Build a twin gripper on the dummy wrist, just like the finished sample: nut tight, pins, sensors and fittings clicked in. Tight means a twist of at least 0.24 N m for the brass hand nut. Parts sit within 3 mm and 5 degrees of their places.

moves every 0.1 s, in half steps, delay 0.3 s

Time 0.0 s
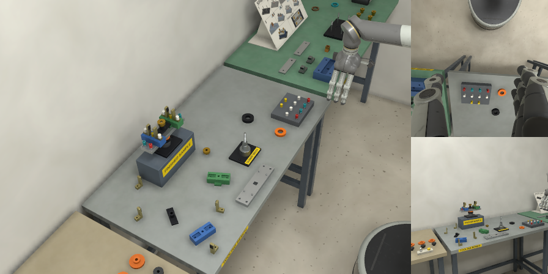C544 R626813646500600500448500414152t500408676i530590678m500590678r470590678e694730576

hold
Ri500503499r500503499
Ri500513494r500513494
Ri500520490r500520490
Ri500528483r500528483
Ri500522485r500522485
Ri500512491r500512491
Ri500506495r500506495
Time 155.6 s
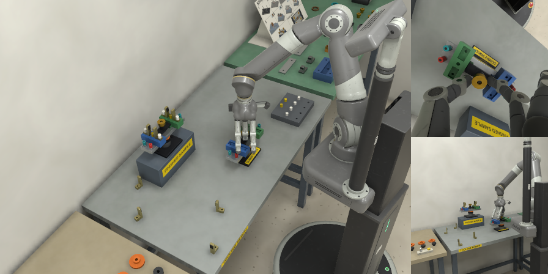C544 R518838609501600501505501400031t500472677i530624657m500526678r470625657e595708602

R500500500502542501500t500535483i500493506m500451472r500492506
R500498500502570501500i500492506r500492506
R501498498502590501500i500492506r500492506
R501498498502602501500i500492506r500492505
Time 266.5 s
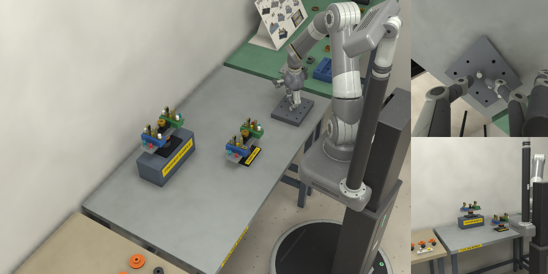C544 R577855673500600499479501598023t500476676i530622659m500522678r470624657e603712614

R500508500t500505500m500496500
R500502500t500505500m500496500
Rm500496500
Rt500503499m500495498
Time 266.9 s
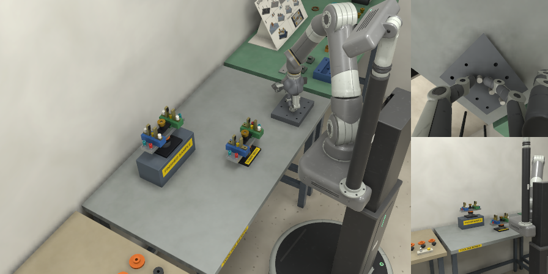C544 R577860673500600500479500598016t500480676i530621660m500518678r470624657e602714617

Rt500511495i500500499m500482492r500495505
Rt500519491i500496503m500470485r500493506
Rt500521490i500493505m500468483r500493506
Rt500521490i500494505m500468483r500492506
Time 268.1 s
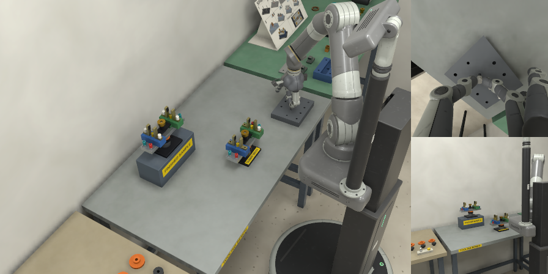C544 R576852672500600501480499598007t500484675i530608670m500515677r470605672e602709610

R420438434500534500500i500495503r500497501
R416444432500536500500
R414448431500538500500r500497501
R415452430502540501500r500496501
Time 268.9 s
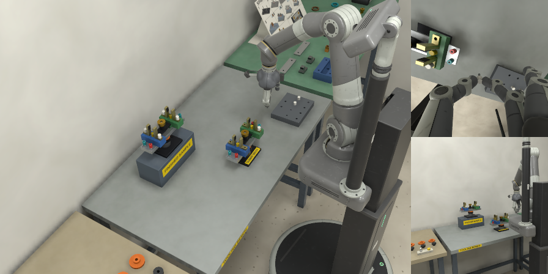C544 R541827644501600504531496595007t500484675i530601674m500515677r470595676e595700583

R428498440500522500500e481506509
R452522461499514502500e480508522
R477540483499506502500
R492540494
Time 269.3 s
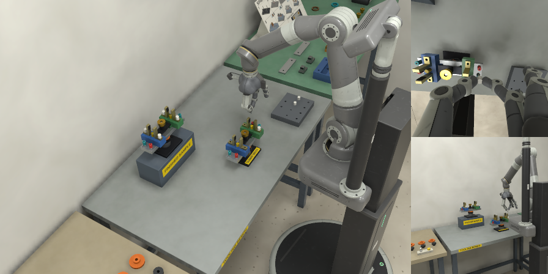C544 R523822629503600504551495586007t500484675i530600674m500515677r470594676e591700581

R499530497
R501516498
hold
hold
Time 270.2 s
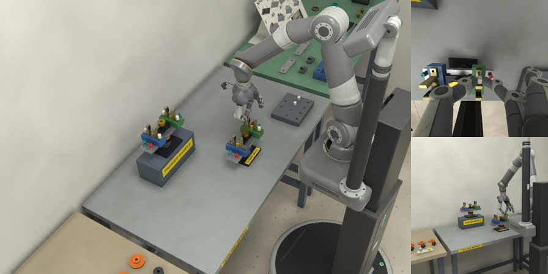C544 R519831626503600504553495584007t500484675i530600674m500515677r470594676e586702586

hold
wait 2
R500502500500502500500
R498504499
R498506499
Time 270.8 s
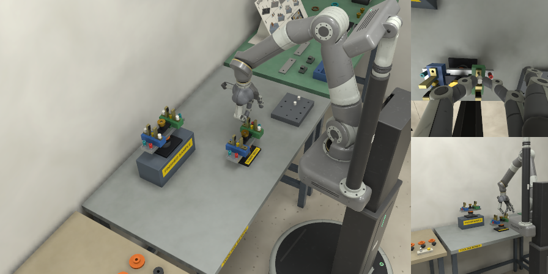C544 R519831627503600504553495584007t500484675i530600674m500515677r470594676e586702586

R500506500
R501508498
R501508498
R500508500
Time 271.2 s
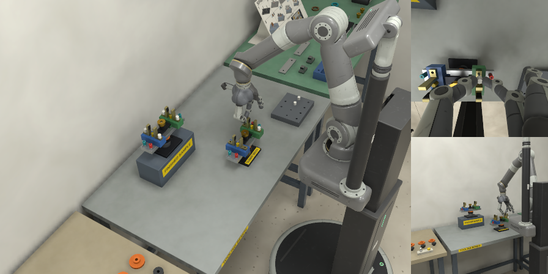C544 R519832626503600504554495584007t500484675i530600674m500515677r470594676e586702586

R500508500
R500506500
hold
hold
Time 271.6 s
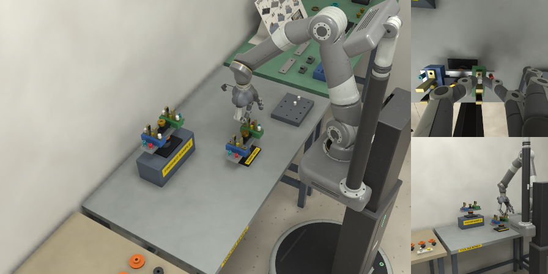C544 R519834626503600504554495584007t500484675i530600674m500515677r470594676e585703587

Rt500524488m500463479
R500504500t500526487m500461477
R500508500m500460476
R500510500
R502512501
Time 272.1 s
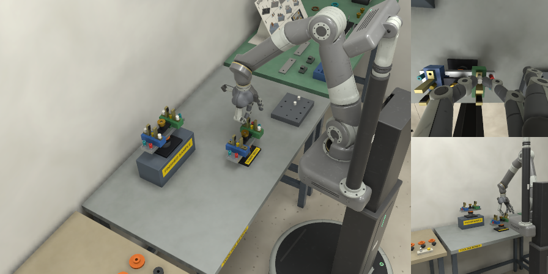C544 R519835626503600504554495584007t500484675i530600674m500515677r470594676e585703588

R502514501
R500512500
R501512498
R503514499
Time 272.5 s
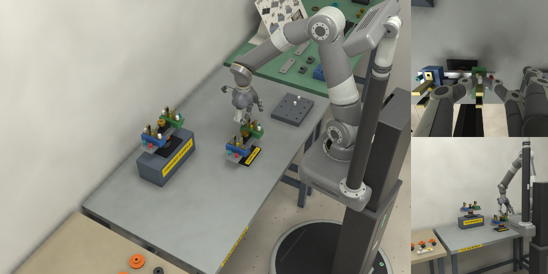C544 R519836626503600504554495584007t500485675i530600674m500515677r470594676e584703588

R502518501
R500520500
R500520500
R502516501
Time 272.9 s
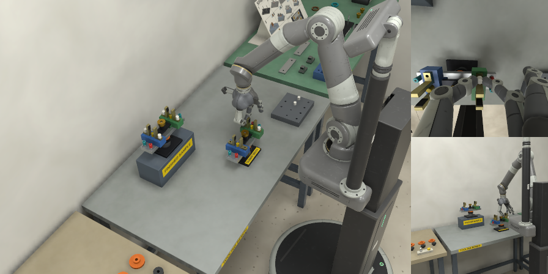C544 R519838626502600504554495584007t500485675i530600674m500515677r470594676e583704589

R502516501
hold
hold
R502508501t500513494m500478490
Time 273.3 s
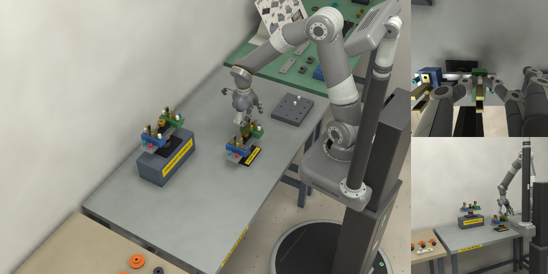C544 R519839626502600504554495584007t500485674i530600674m500515677r470594676e583704590

R502502501t500501500m500499500
R502502501t500499500m500501500
Rt500498500m500502500
Rt500497500m500502500
Rt500497500i500502499m500502500r500502499
Rt500497500
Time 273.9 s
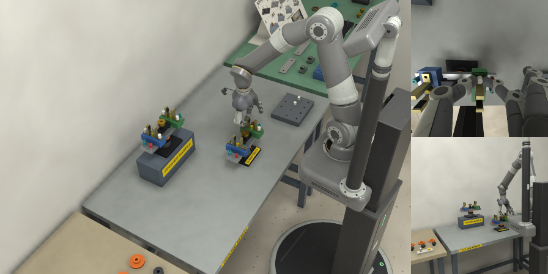C544 R519839626503600504554495584011t500483675i530600674m500517678r470594676e583704589

R500496500
R500486500t500498500i500511493m500501500r500513494
R500472500t500498500i500516489m500502500r500520489
R500452500t500498500i500517488r500516490
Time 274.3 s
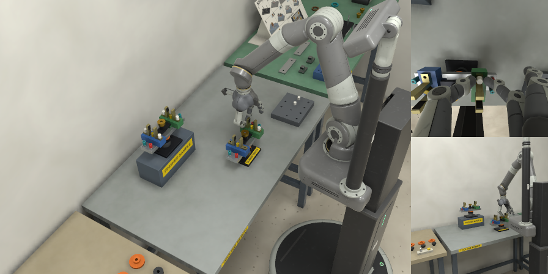C544 R519839626503600504554495584017t500480675i530602674m500519678r470596675e583704589

R502438501t500497501i500512491r500515489
R515438511498494499500i500508493r500511491
R530444526498486499500r500509493
R551460549498476499500i500503497m500501500
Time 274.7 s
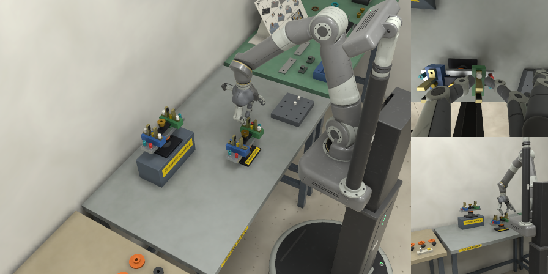C544 R520829627502600504554495584020t500477675i530620661m500521678r470615664e587701584

R570478564498466499500i500505496r500503498
R578498570498460499500
R577512569498458499500
R575520568498456499500i500501499
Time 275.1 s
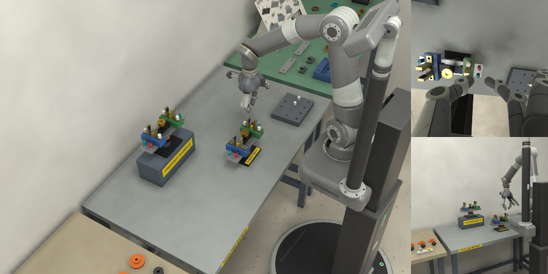C544 R530820636502600504538496592022t500476676i530621660m500522678r470624657e594699580

R574526565500454500500
R573532563500454500500
R569536561498452499500
R568540563498452499500
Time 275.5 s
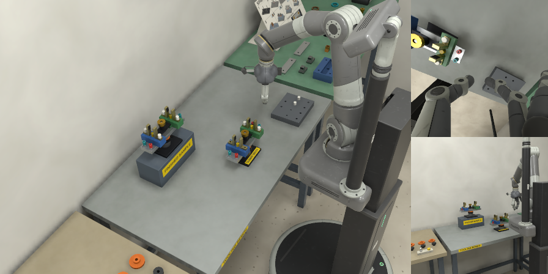C544 R547824651500600503505497600023t500476676i530625657m500522678r470625657e597699584

R569542561500454500500e518518554
R567544560500454500500e522520558
R566548558500456500500
R564554559501460498500
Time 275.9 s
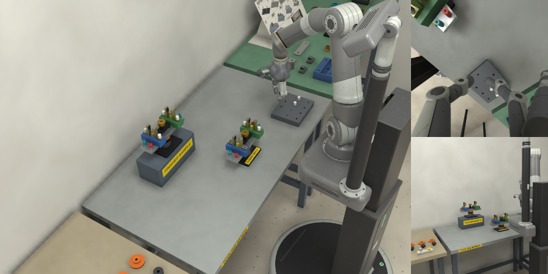C544 R563832665499600501469499595023t500476676i530625657m500522678r470625657e600703595

R562556554501466498500
R550552544500472500500
R537546534501480498500
R523534521503488499500
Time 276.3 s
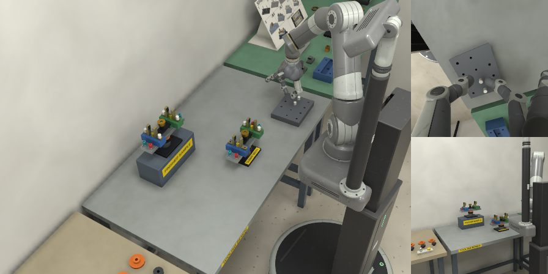C544 R577844677500600500441500581023t500476676i530625657m500522678r470625657e605709609

R513522510
R505510502500498500500
hold
hold
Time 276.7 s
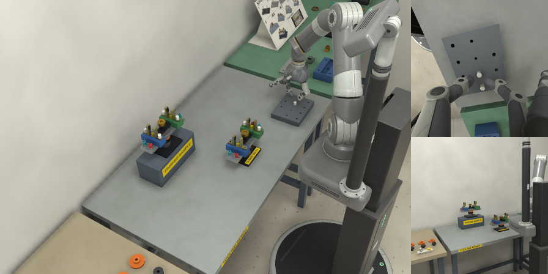C544 R583852682500600500433500574023t500476676i530625657m500522678r470625657e607713617

R500498500
hold
hold
hold
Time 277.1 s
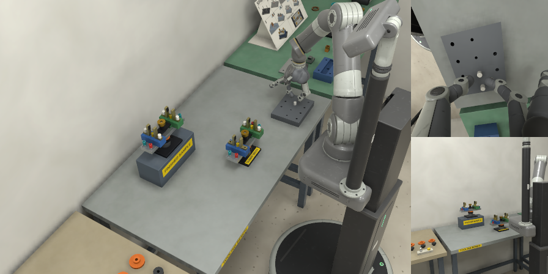C544 R583852682500600499432500574023t500476676i530625657m500522678r470625657e607714617

R500508500
R500518500
R500528500
R502534501t500504500m500497500
R502528501t500505500m500496500
R500518500t500505500
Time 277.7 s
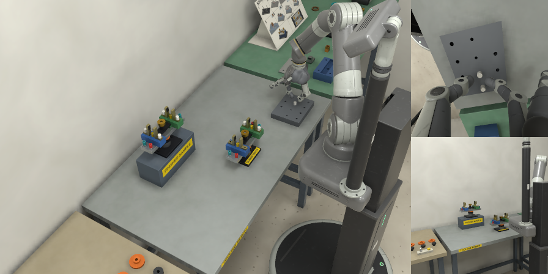C544 R583854682500600499432500574023t500476676i530625657m500522678r470625657e607714618

Rt500505500m500496500
Rt500505500m500496500
Rt500505500m500496500
Rt500503499i500499501m500495499
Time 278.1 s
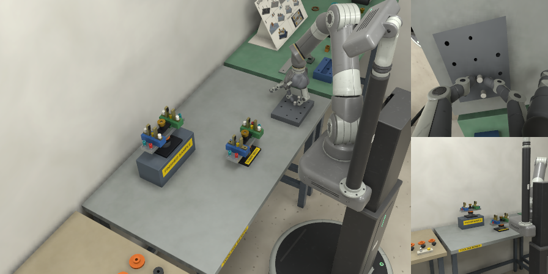C544 R583860683500600499432501574015t500480676i530625657m500519678r470625657e607717622

Rt500511495i500495504m500483492r500495504
Rt500519491i500493506m500471485r500493506
Rt500521489i500493506m500468482r500493506
R500500500t500521490i500492506m500468483r500492506
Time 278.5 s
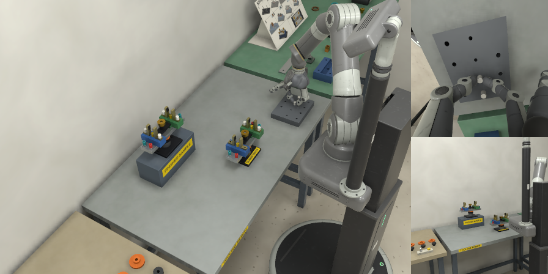C544 R583860682500600499432500574011t500483676i530625657m500517678r470625657e607717622

R500498500t500521490i500492506m500467483r500492506
R500486500i500492506r500492506
R500472500i500492505r500492505
R496458494502498501500i500492505m500466482r500492505
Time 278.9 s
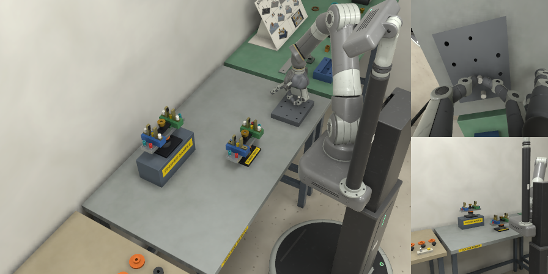C544 R583860683500600499432500574007t500485675i530615665m500515677r470615665e607717622

R489446484500494500500i500493504r500492505
R476436465500486500500i500493504r500492504
R463432446500476500500
R452434431500470500500
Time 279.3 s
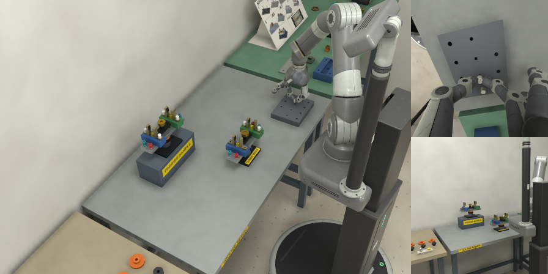C544 R583853682500600500431499573007t500485675i530606671m500515677r470606671e607712615

R444438423500464500500i500497501r500496502
R443446420498460499500
R443452420497458501500i500497501r500496502
R442456419499456502500i500496501
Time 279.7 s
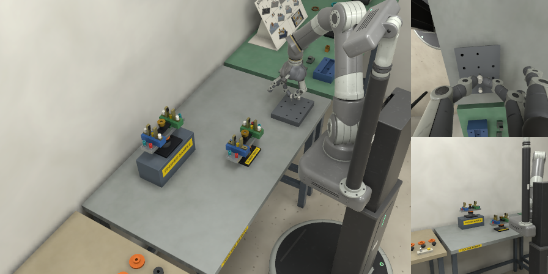C544 R574838669499600501419499558007t500485675i530600674m500515677r470599675e605703598

R441460417497454501500
R441464417497454501500
R442468419497454501500
R442470418497454501500
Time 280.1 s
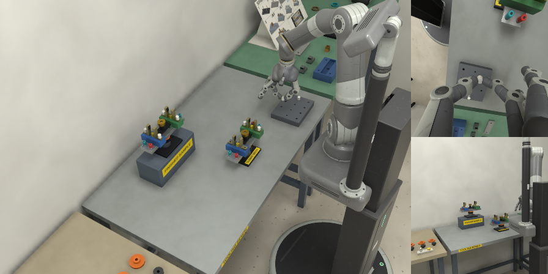C544 R561828651499600501404498529007t500485675i530595676m500515677r470595676e603698582

R441472417497452501500
R440476414497454501500
R437478415497456501500
R436482413497456501500
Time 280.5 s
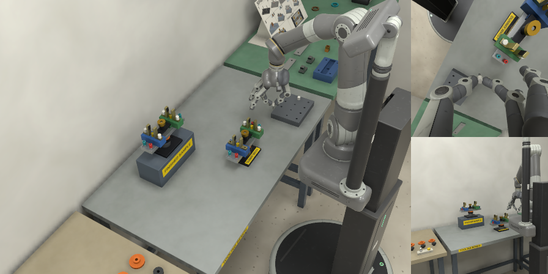C544 R550821636498600500400498498007t500485675i530594676m500515677r470595677e602697571

R435488410497456503500
R433498409497458503500
R435506410499462502500
R440522419499468502500
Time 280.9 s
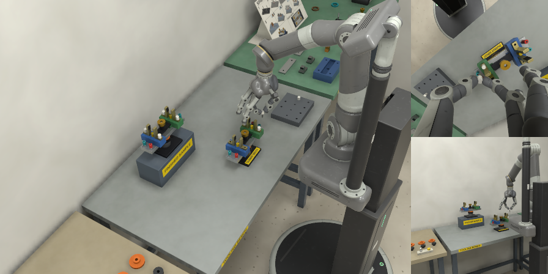C544 R534816614498600499408498460007t500485675i530594676m500515677r470595677e602696561

R451538432497476501500
R468550458497484501500
R485554480497492501500e479508558
R497544492e485508548
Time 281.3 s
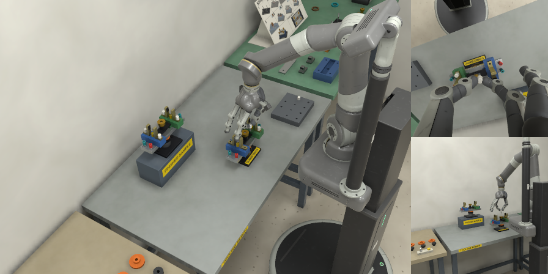C544 R521819595498600498423497437007t500485675i530594676m500515677r470595677e598697567

R500530500498500504500
R500516500
hold
R500500500
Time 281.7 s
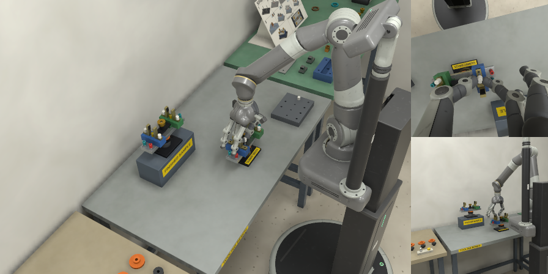C544 R518830591498600497426497433007t500485675i530594676m500515677r470595677e594699577

hold
hold
hold
hold
R501500503
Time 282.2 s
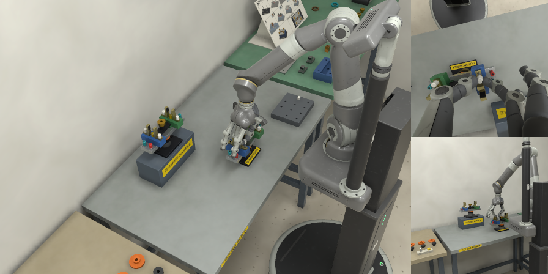C544 R517831591497600497426496433007t500485675i530594676m500515677r470595677e594699577

R500502504
R500504504500502500500
R499506502
R500508500
R500508500
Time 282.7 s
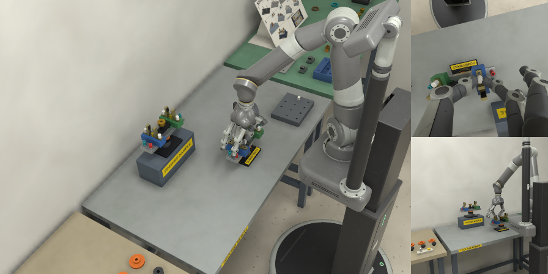C544 R517831592497600497426496433007t500485675i530594676m500515677r470595677e594699578

R502508501
R500508500
R500508500
hold
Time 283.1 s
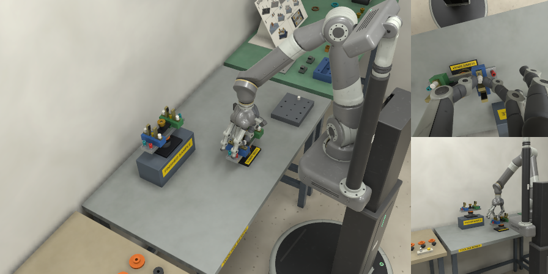C544 R518833592497600497426496433007t500485675i530594676m500515677r470595677e593699580

hold
hold
R500502500t500525487m500461477
R500506500m500460476
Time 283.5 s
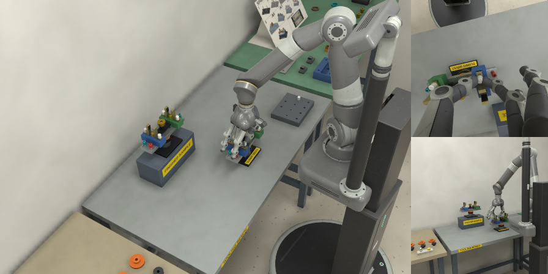C544 R518834592497600497426496433007t500485675i530594676m500515677r470595677e592700581

R500508500t500526487
R500510500m500459476
R500512500
R500514500
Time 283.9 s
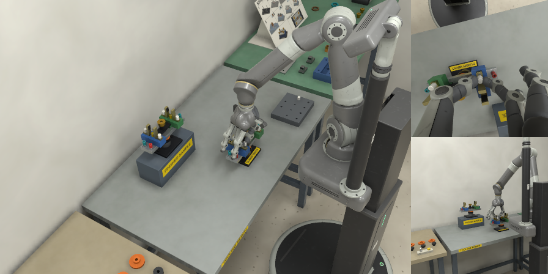C544 R517835592497600497426496433007t500485675i530594676m500515677r470595677e592700581

R500512500
R503512499
R501516498
R500518500
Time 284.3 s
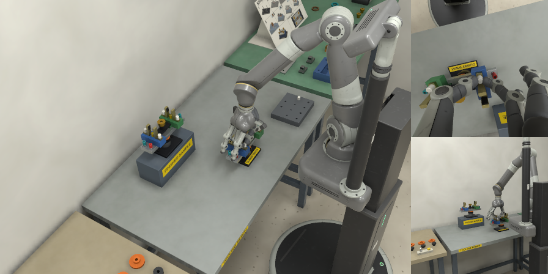C544 R517837592497600497426496433007t500486675i530594676m500515677r470595677e591700583

R500518500
R500516500
R500516500
hold
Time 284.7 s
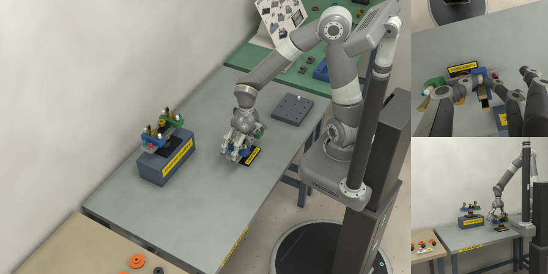C544 R517839592497600497426496433007t500486675i530594676m500515677r470595677e590701584

hold
R500508500t500520490m500469484
R500502500t500507497m500488496
R500502500t500499500m500500501
Rt500498500m500502500
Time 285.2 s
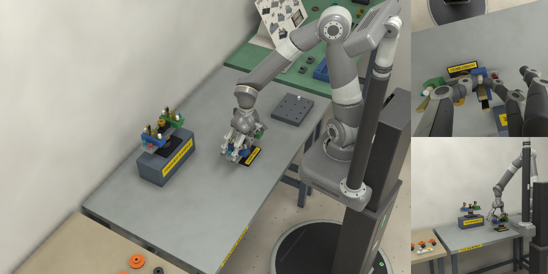C544 R518839592497600497426495433007t500485675i530594676m500515677r470595677e590701585

Rt500497500m500503500
Rt500497500m500502499
Rt500496500i500504498m500502500r500504498
R502498501m500501500
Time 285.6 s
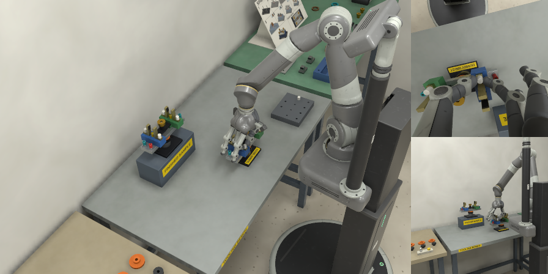C544 R517839592497600497426496433012t500483675i530594676m500518677r470595677e590701584

R502486501t500497500i500514493r500516491
R500470500i500516491m500502501r500517490
R500452500t500498501i500520488r500516490
R503442503t500498501i500517489m500502501r500514490
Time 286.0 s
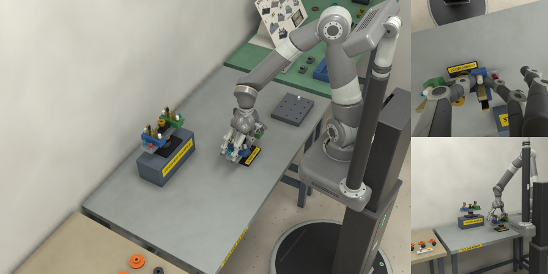C544 R518838592497600497426496433017t500479675i530597674m500519677r470598675e591700583

R512450516i500512491r500511491
R525464537m500501500r500508493
R544476568501500498500t500499500i500502498
R563484589i500504496
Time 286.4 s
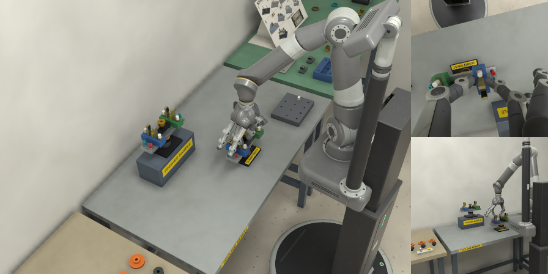C544 R518828592497600497426496433021t500477676i530621660m500521678r470618662e596698573

R572492600r500501499
R573498607501500498500
R575504608r500501500
R575510608i500505496
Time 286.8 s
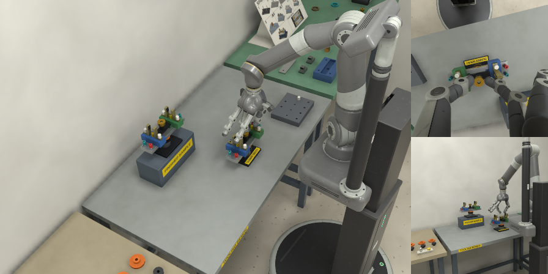C544 R529823608497600497426496433022t500476676i530622660m500522678r470624657e600697567

R576516606503500497500
R577518608i500503497
R575520608503500497500
R573526607i500499500e521516575
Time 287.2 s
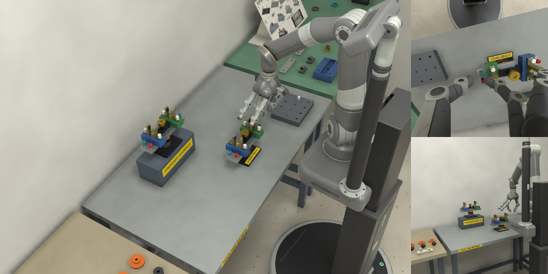C544 R546824632497600497426496433023t500476676i530624658m500522678r470626656e602697575

R574530605503500497500e526520579
R574532605
R570538603i500501500
R569544601i500500501
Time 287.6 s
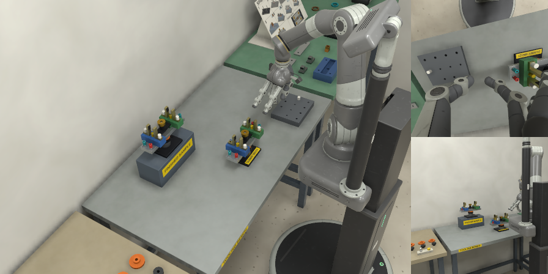C544 R563829655498600498426497433023t500476676i530624657m500522678r470625657e606701591

R566552597503500497500i500500501
R561556588
R546558569
R533554549
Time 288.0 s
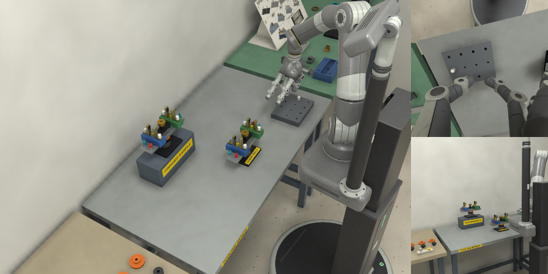C544 R579838677499600498426498433023t500476676i530625656m500522678r470625657e612709610

R518542530
R507528514
R500514504
hold
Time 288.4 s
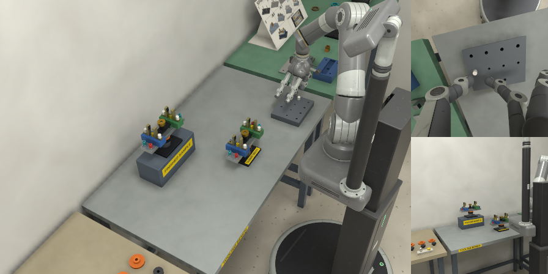C544 R589850691500600498426499433023t500476676i530623658m500522678r470625657e615717622

hold
R500500500
hold
hold
